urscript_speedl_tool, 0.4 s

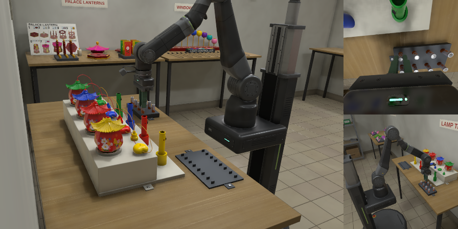R -105 399 1210, 0 100 0, -46 0 89, 13. Base. Camera 460, 2 34 94, 100 -5 0

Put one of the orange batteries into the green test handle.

speedl(in_tool([0.038, 0.002, -0.128, -0.02, 0.27, 0.00]), a=5)
rq_move(254)
set_base([0.000, 0.000, 0.000])
